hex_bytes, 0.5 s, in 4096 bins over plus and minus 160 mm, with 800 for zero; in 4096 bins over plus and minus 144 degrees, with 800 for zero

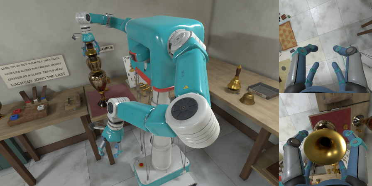R -358 293 1051, 0 100 0, 57 0 82, 114, tips 0 -63 123, 64 0 123, 0 64 124, -64 0 123. L -171 531 421, -32 94 -12, -72 -16 68, 56, tips 0 35 123, 34 0 123, 0 -34 123, -34 0 123. Base. Camera 735, -5 53 85, 100 9 0

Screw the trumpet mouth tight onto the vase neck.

7FC7F980E800801A732B580080580679980080780079680786D8008078008008008008008008E6800800800800800800800800800800800800800800800
